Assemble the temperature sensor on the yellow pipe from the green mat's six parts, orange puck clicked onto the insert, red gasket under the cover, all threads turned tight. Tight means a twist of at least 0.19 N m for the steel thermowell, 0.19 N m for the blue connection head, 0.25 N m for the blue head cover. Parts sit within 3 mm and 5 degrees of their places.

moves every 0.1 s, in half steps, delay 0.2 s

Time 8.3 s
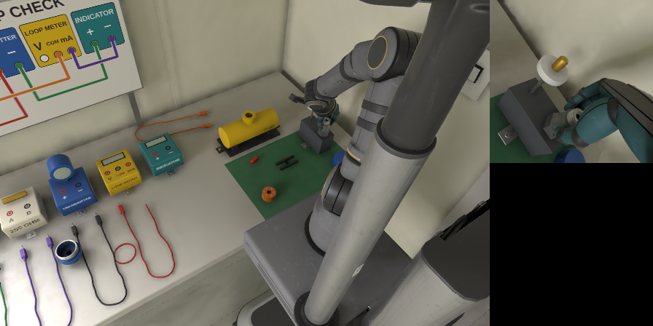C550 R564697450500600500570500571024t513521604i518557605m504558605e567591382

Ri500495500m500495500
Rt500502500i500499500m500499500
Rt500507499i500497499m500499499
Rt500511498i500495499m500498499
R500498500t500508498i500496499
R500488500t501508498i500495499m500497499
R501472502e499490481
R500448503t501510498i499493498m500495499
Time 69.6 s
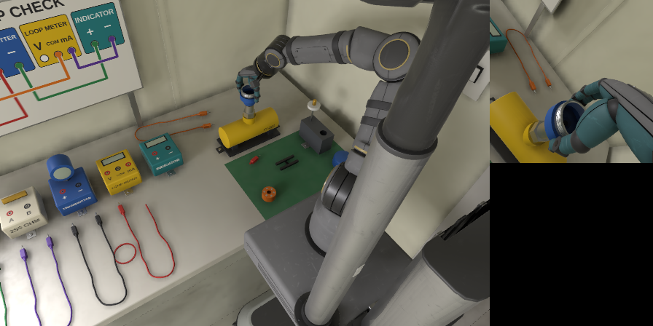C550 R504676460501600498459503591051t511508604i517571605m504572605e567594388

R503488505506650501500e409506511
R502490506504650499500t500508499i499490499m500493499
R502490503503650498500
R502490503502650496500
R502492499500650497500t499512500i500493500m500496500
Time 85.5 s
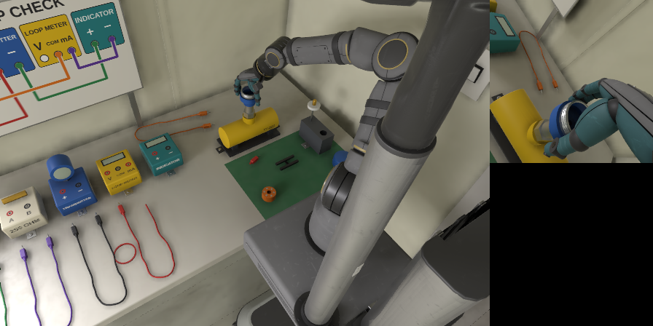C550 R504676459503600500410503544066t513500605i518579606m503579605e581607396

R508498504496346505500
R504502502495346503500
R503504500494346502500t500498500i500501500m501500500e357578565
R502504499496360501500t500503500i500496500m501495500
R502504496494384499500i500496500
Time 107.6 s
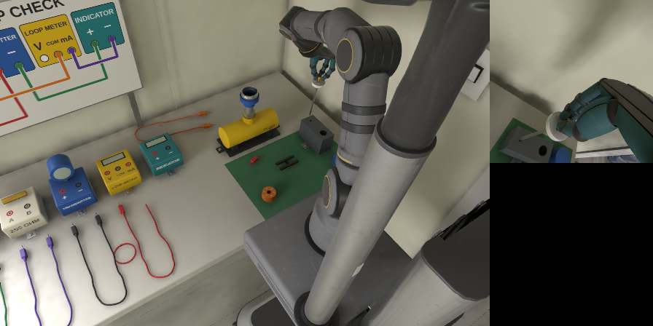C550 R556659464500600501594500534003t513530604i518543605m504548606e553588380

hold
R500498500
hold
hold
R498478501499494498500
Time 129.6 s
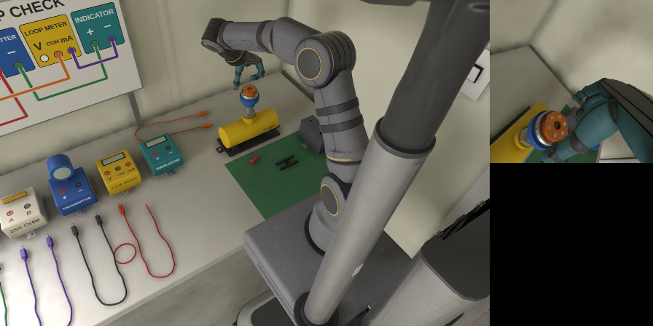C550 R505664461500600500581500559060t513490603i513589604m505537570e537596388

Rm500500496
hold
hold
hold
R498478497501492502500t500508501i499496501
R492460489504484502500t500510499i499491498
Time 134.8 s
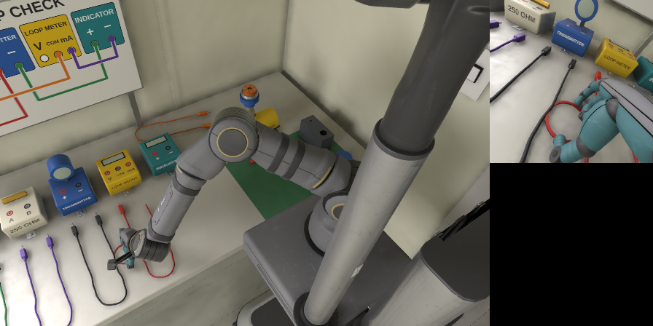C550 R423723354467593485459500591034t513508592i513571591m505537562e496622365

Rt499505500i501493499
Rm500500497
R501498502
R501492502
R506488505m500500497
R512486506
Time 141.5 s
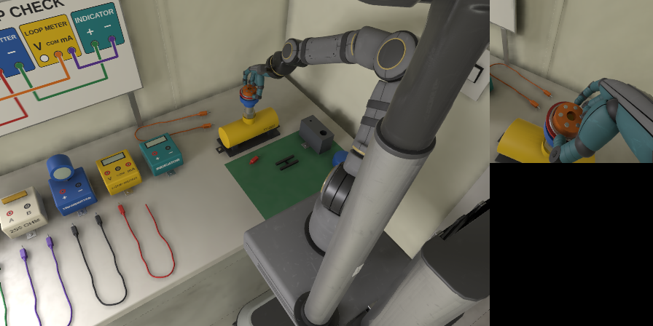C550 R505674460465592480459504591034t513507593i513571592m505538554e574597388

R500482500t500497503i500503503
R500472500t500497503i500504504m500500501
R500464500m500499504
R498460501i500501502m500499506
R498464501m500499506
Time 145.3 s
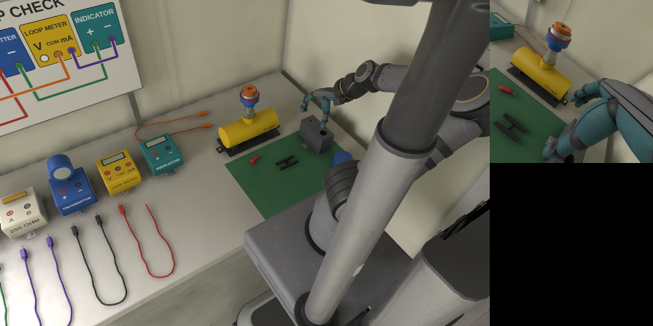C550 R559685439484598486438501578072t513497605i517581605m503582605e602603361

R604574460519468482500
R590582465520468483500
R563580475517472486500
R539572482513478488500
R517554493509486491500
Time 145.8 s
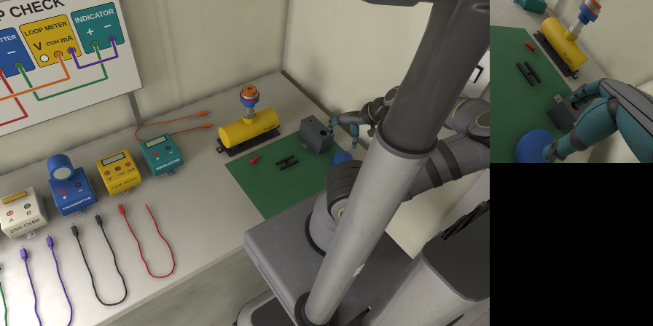C550 R578700432497600496423500564072t513497605i517581605m503582606e611613353

R505538497505490494500
hold
R500510500
hold
hold
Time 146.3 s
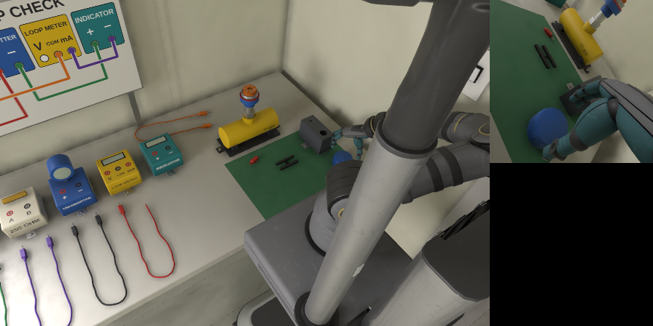C550 R579707431500600500420500559072t513497605i517581605m503582606e613617354

hold
R498516501
R498534501t500502500i500496501m500498500
R498546501t500504500m500496500
R498546501m500496500
R498534501t500501500m500499500
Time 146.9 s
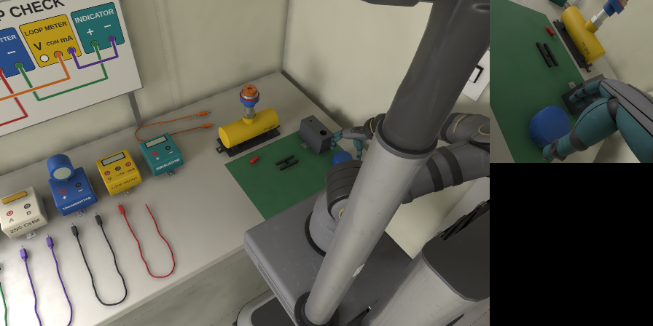C550 R579711431500600500420500559068t513499605i517578606m504580605e614620355

Rt500505501i500495500m500499500
Rt500499500i500501500
Rt500504500i500499500m500498500
Rt500498499
Rt500501500i500498500m500495500
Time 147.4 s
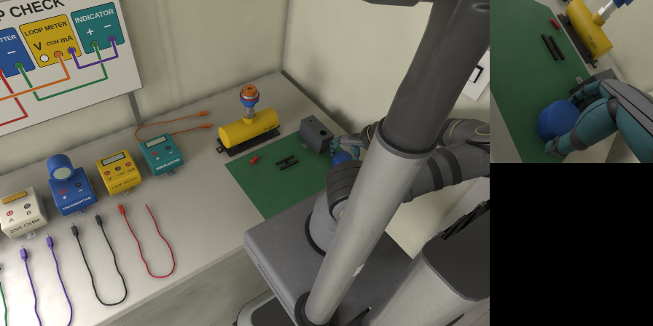C550 R579715431500600500420500559062t513502605i517576606m504577605e615622357

Rt500502500i500498500m500495500
Ri500498500m500495500
Ri500497500m500495500
Rt500500499m500500499
Rt500498500i500498500m500501500
Ri500497500
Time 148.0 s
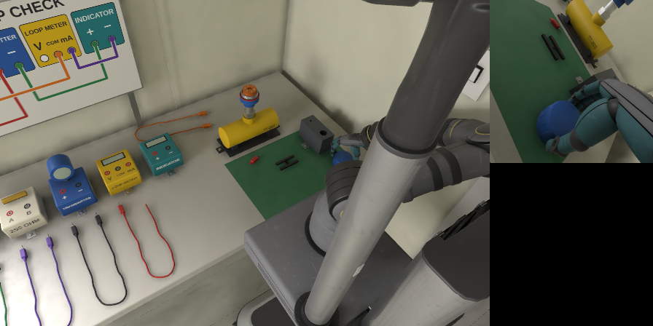C550 R579715431500600500420500559056t513503605i517572606m504572605e615622357

hold
hold
Rt500504500i501500500m500498500
Rt500509500i500497499m500497499
Rt500513500i500494499m500496499
R498498501t500511500
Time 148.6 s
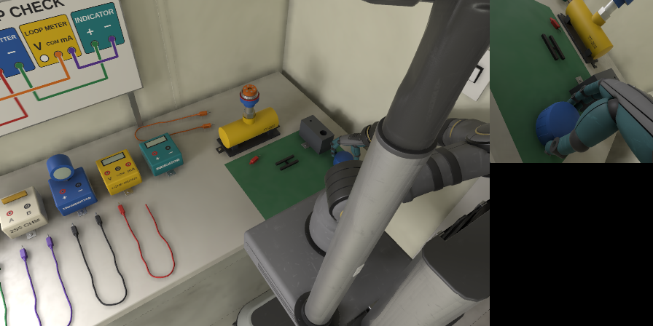C550 R579715431500600500420500559054t513504605i518571605m504571605e615622357

R498490501t501512500i500491500m500495500
R498478501m500494500
R498458501
R498444501
R498438501
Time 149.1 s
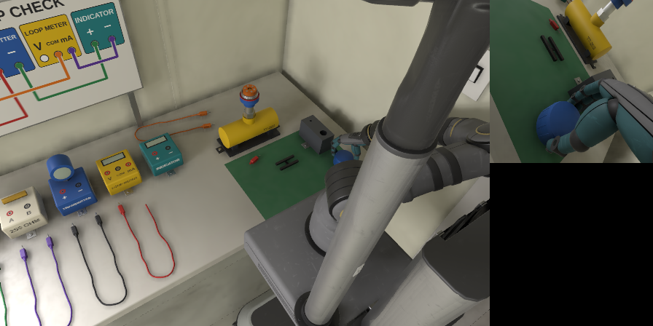C550 R579711431500600500420500559053t513504605i518570606m503570605e615620356

R500444500
R498460501
hold
R498492501
hold
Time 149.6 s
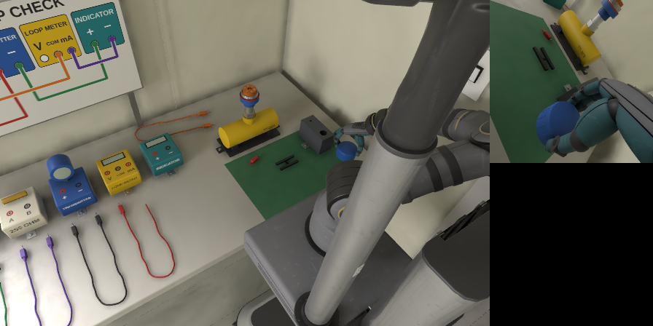C550 R579703431500600500420500560053t513504605i518570606m503570605e612615352

hold
R483484507500492500500
R463466514500484500500
R437442525500472500500e493492527
R417424532500464500500
R405410536500458500500
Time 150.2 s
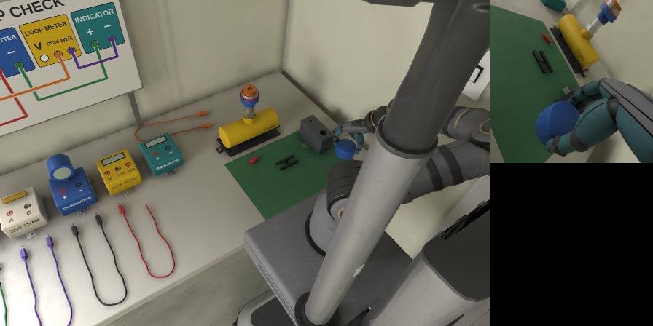C550 R576700432500600500417500556053t513504605i518570606m503570605e612614354

R396404537500454500500
R395402538500452500500
R393400540500452500500
R393400540500452500500
R392400538501452502500
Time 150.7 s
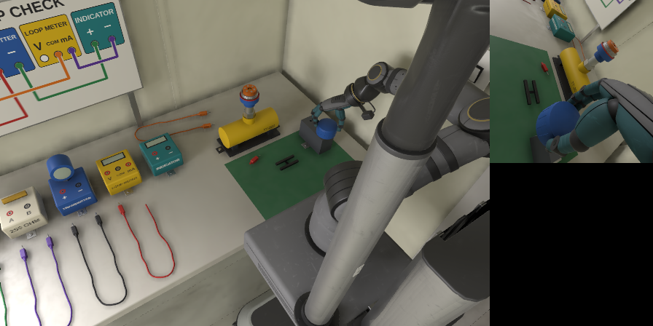C550 R556680441501600500403501526053t513504605i518570606m503570605e608611366

R394400537501452502500
R394400537501452502500
R395400538502452499500
R393402540500452500500
R395406538500452500500
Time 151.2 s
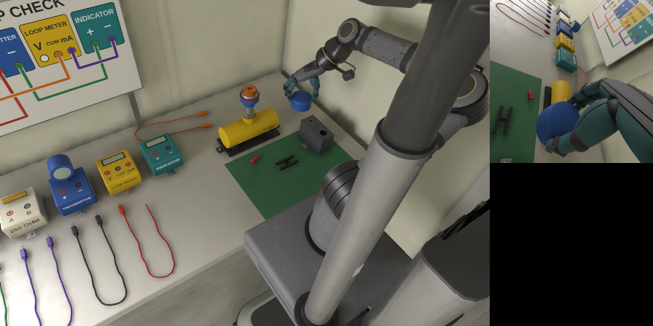C550 R537662448501600500400501496053t513504605i518570606m503570605e598610384

R396412537501452502500
R403430533503450500500
R412454531503450500500
R423484526502450499500
R435512522500450500500
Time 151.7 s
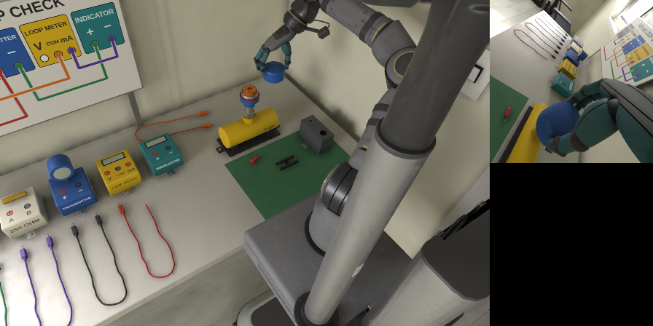C550 R516645456500600501408501460053t513504605i518570606m503570605e577613402

R450542516500450500500
R462562512502452499500
R477572509502460499500
R486568505503468500500
R494554502501478502500
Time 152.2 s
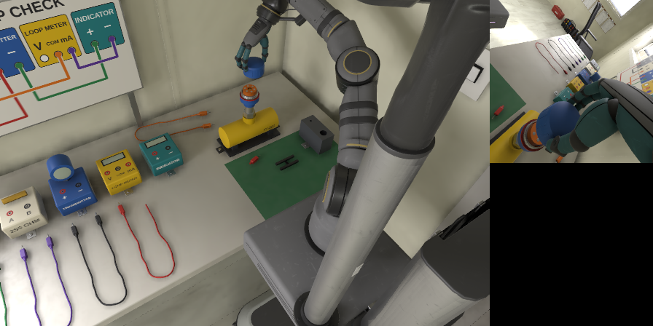C550 R506652460500600501426501433053t513504605i518570606m503570605e558622411

R498538501500486500500
R500520500500492500500
hold
hold
hold
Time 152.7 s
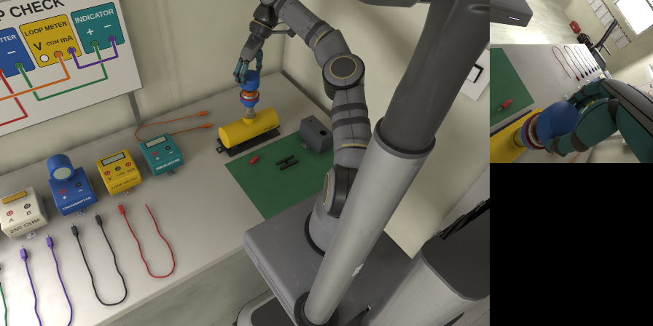C550 R505660460500600502434501425053t513504605i518570606m503570605e556625413

R500512500500500497500
R499524498
R499532498
R500532500t500513499i499492499m501496499
R500526500
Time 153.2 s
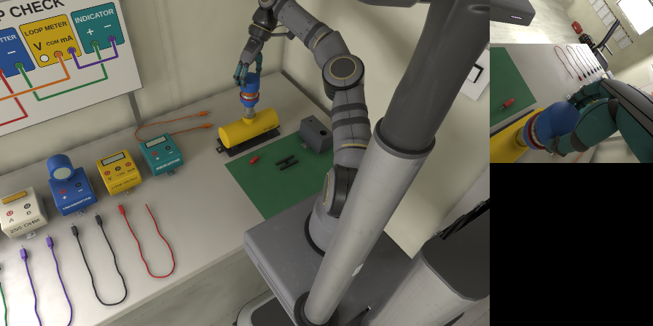C550 R505663460501600502434502425053t513504605i518570606m503570605e557626413

R500520500
R500512500498500501500
R501506502497504502500
R501500502497524502500e530502501
R500500503498550501500
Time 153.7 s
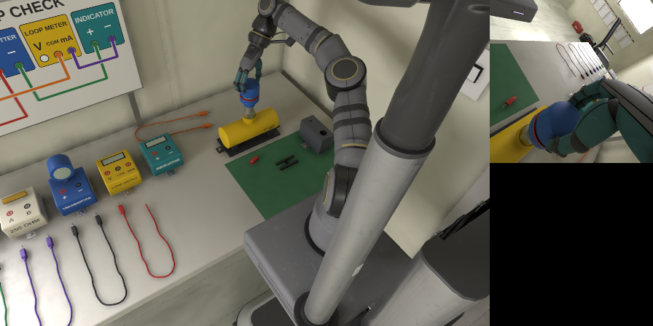C550 R505666460500600501434501425053t513504604i518570605m504570605e558627413

R500500503500586500500
R500500503500618500500
R500500503498638501500
R500500503500650503500
R500500503500652503500
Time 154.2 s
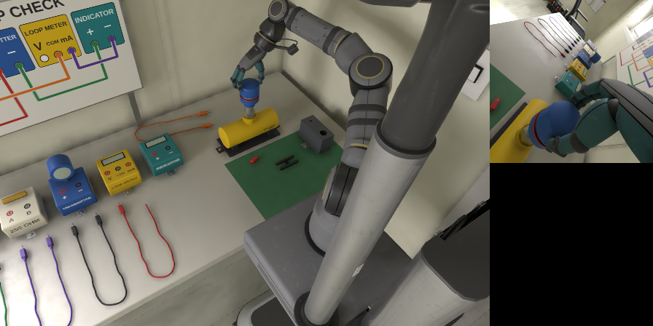C550 R505666460502600501402502482053t513505604i518570605m504570605e575620407

R500502503500654503500
R500504503500652503500
R501506502501650502500
R502502503501646502500e351406395
R502498503502642503500
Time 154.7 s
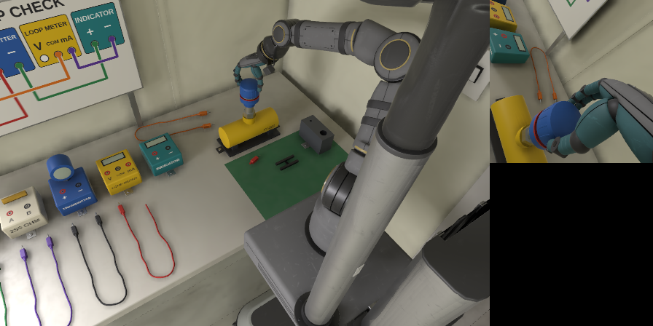C550 R504667460502600499427502568053t512505604i518570605m504570605e569594386

R505492504504640502500
R505492504504644502500t503511500
R505492504504650499500
R505494504505654497500
R504494502504654495500e430554570
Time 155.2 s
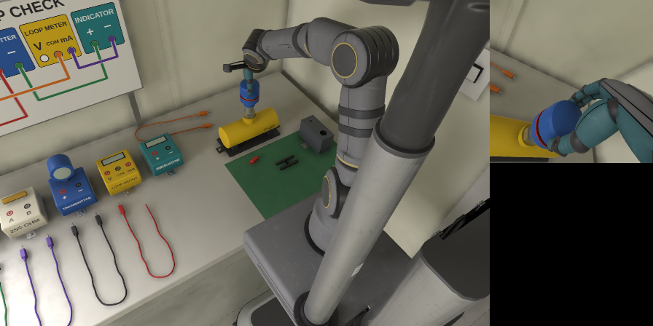C550 R505667461498600498525502597053t514505604i518570605m504571605e548588378

R504494502502654496500
R503494500500654497500
R503496498500654497500
R502496496498636497500
R502496496498612497500
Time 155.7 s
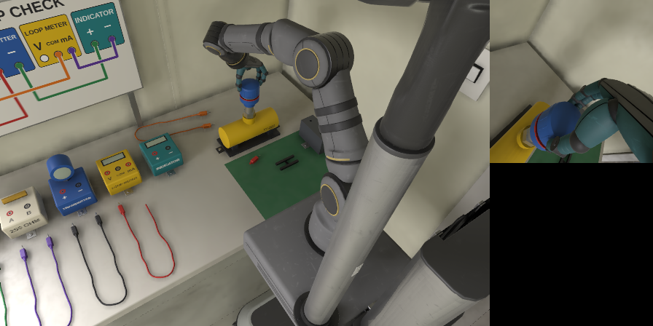C550 R505667461498600500593501537053t513504604i517569605m504570605e534601392

R502496496499576498500
R500496497499542498500
hold
hold
hold
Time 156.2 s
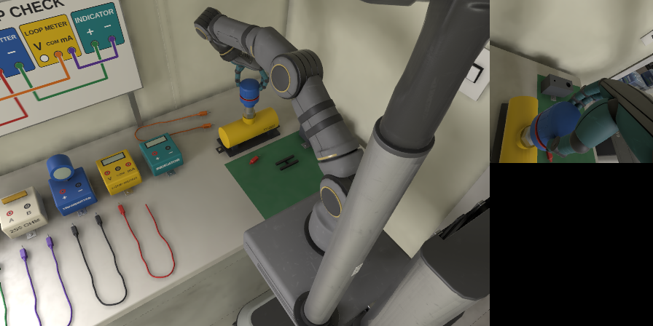C550 R506667461500600500599500485053t513504605i517569605m504570605e527613400

hold
Rt501508500i500495500m500497500
Rt500502500i500499500m500499500
Rt500499500i500501500m500501500
Rt500498500i500501500m500501500
Rt500498500i500502500m500502500
Rt500497500i500502500m500503500
Rt500495500i500507500m500507500
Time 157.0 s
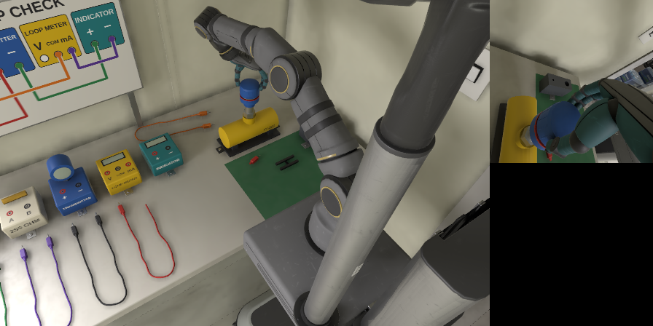C550 R506666461500600500599500485057t513502604i518572605m504572606e527614400

Rt500498500
Rm499504500
hold
R500500500500494500500
R500500500500474500500
R500500500500444500500
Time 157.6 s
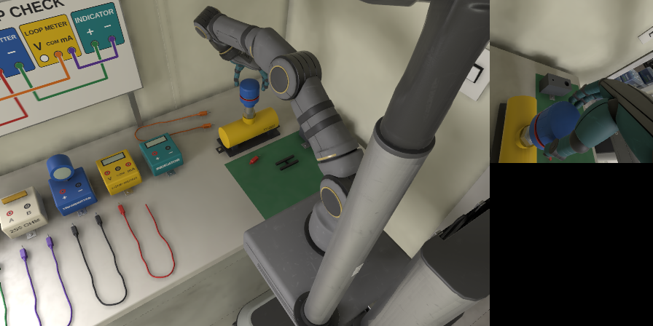C550 R506666461500600500599500485066t513499604i518578605m503579606e527614400

R500500500500406500500e543420454
R499500498500376500500
R499500498500358500500
R498500497500350500500
R498500497500348500500
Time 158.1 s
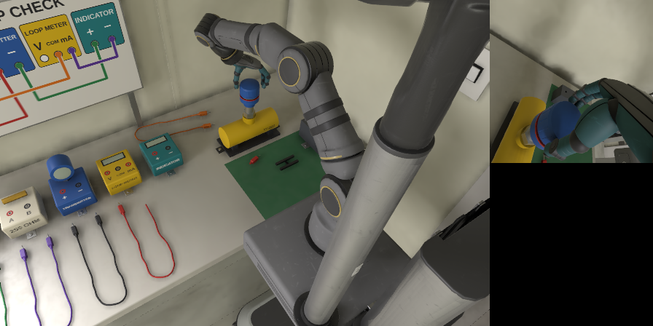C550 R505667461500600500589500545066t513500604i518579605m503579606e534600391

R499500496500348500500
R499500496501350502500
R501502494501354502500
R500500497501362502500e570484482
R503500500503370500500
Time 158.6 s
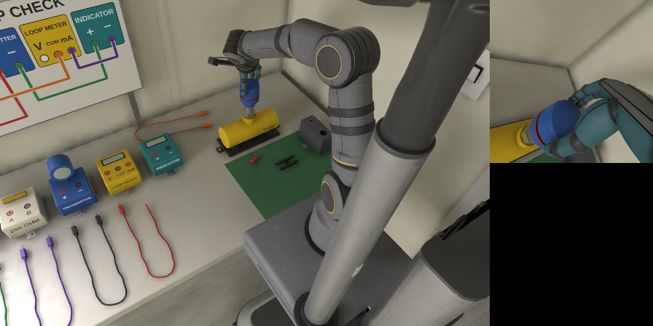C550 R505667460500600498518502598066t513500604i518579605m503579606e548588377

R502500503502370503500
R501498504502364503500
R502490506502356506500e658606608
R503486508500350507500e638636618
R506486508499348508500e590652620
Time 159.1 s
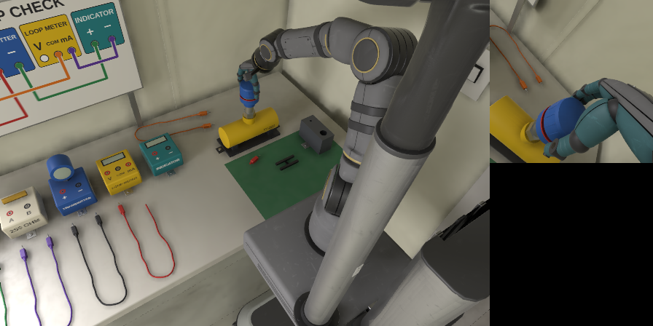C550 R505669459504600499432503573067t513500604i518579605m503579606e568593386

R509492509497348507500e527648613
R506500505498348504500
R507506503497348502500
R506508501496360501500t500505500i500496500m500495500
R504508499494382499500
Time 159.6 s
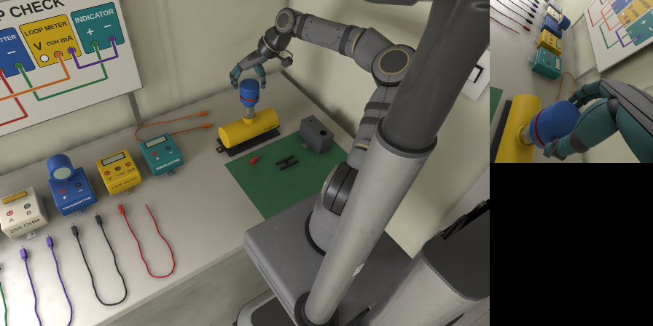C550 R505667460501600502405501469067t513500604i518579605m503579606e575619407

R503506498494418499500t499505500i500496500
Rt499505500i500496500m500495500
R502502496497480500500t500505500i500495500m500495500
Rt500501500i500501500m500495500
Rt500503500i500499500m500499499
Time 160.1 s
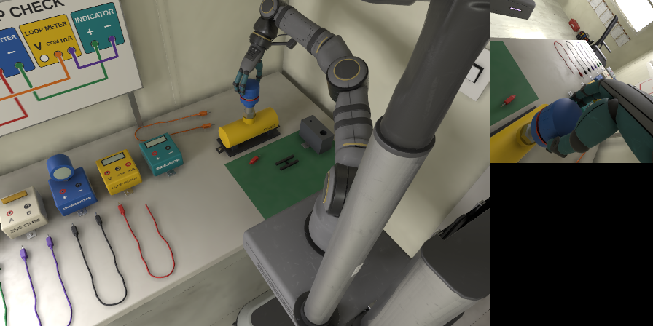C550 R505668460500600501434500424055t513505605i518574605m503573606e558628414

Rt500509500i500495500m501498499
R502500499499506498500t501514499i500492500m501497499
R500500500499526498500
R500500500500552500500t501514499i500492499m500495499
R500500500500590500500i499492500e607460468
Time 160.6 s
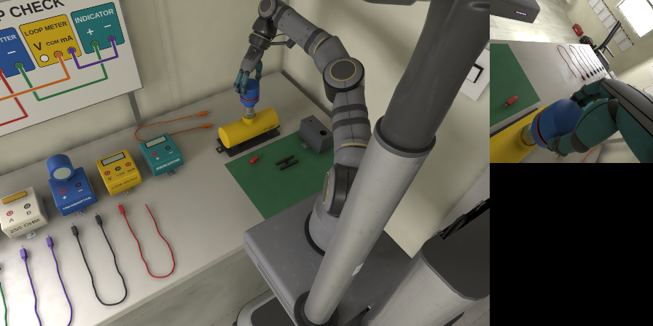C550 R505668460500600500431500428053t512507604i518572605m503572605e558628414

R499500498501620502500
R499498498500642503500
R499500498500650503500
R499500498500654503500
R496502498500654503500
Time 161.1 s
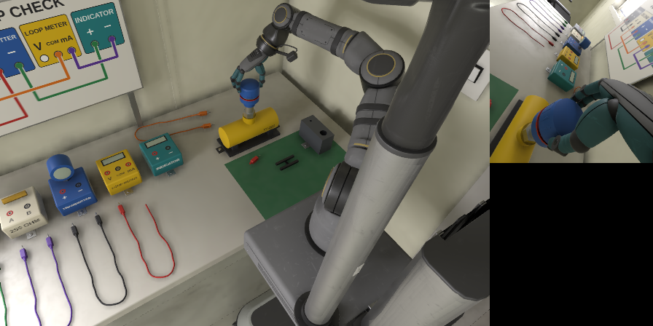C550 R505668460501600500400501503053t513507604i518572606m503572605e578615403

R497504500500654503500
R497506500501652502500
R498502501501644502500
R500496503502636503500t504513499m501495500
R500490503504636502500e396478451
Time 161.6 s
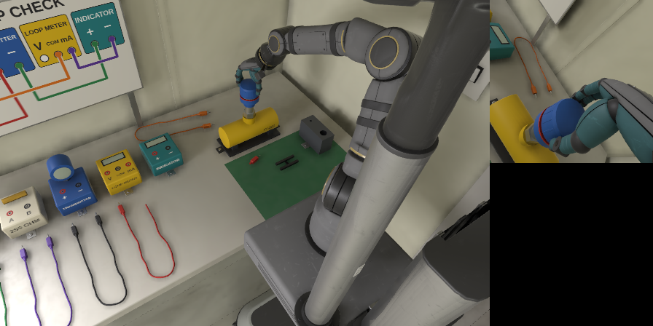C550 R505670460502600498450503587053t510507604i518572605m503573604e561590382

R501490504504642502500e420502488
R499492506504650499500
R500492507505654497500
R501492504505656497500
R501492504504656495500
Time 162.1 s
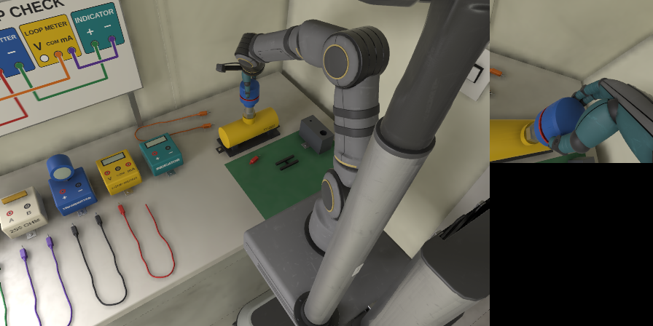C550 R505669460498600498534503594053t513508604i518573606m503573605e544589380

R502492503502654496500
R501494502499654496500t502512500i499493500
R502494499499638496500t501506500i500497500m500498500
R502494499498612497500t501500500i500501500m500501500
R500494497499560498500t501500500i500502500m500501500
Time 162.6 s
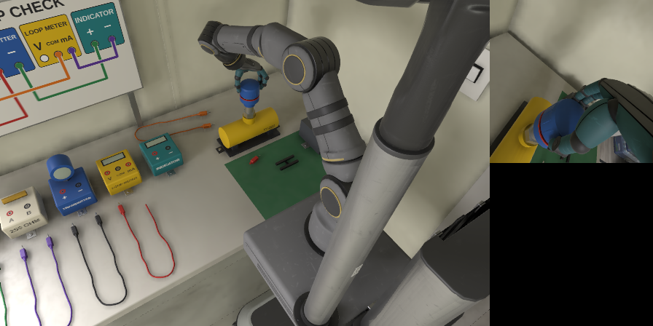C550 R505669461499600500599501510054t511506604i517572606m503572605e529605394

R499496498499504498500t501499500i500502500m500502500e502506506
R499498498500442500500t501498500i500503500m500502500e526452474
R499498498500396500500t501496500i500504500m500504500
R499498498500366500500t501495500i500505500m500504500
R498498497502354499500i500502500
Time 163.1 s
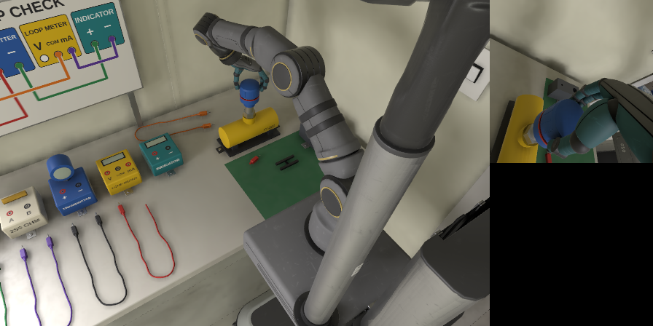C550 R505668461499600500597501526062t512502604i518577606m503576605e529606395

R498498497502348499500t500498500
R499498496500348500500
R498500494500350500500
R501500494500354500500t500501500i500501499
R501500494501360502500
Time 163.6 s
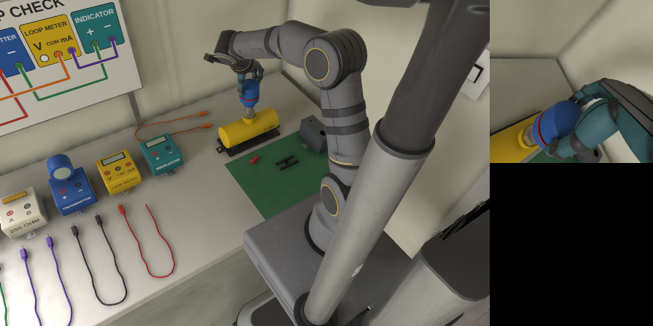C550 R505668461500600499538501593066t513499604i518578606m503578605e543590380

R502500499501368502500i500501500e578490499
R502500503501372502500
R503498505501368502500
R502492506501360504500
R503486505502352506500
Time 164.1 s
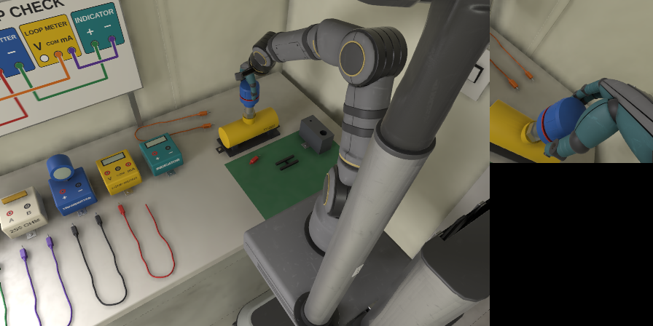C550 R505670459504600498441504581066t513500604i518579606m503578605e558589380

R505482507501348509500
R506486505501348509500
R506494505497348507500
R506500505498348504500
R505502504496350501500t500504500i500499500m500497500
